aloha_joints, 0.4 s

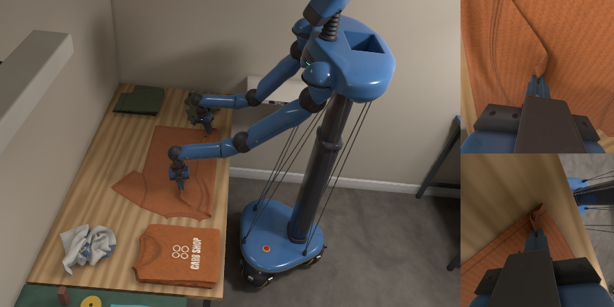R joints 5 26 58 -2 -106 108, 500 -256 33, -37 0 -93, -86 38 34, 4. L joints 0 39 39 0 -85 96, 607 218 34, -14 0 -99, 98 11 -14, 5. Torso joints 757. Base. Camera 461 1571 1479, -4 -75 -66, -99 -3 10
[0.004, 0.675, 0.678, 0.000, -1.489, 1.679, 0.05, 0.079, 0.455, 1.009, -0.030, -1.843, 1.876, 0.05, 0.757, 0.000, 0.000, 0.000]

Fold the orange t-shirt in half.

[0.003, 0.677, 0.675, -0.002, -1.491, 1.737, 0.10, 0.081, 0.453, 1.012, -0.029, -1.842, 2.098, 0.11, 0.757, 0.000, 0.000, 0.000]
